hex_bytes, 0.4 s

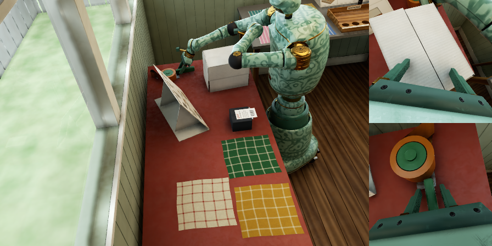R -173 1316 1880, -54 83 -10, -18 0 98, 46. L 196 1137 1767, -51 81 28, 48 0 88, 100. Base. Camera 1353, -8 70 71, 99 11 0

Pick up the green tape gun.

7F380587B7DA80380995B800800800800800800177800800800
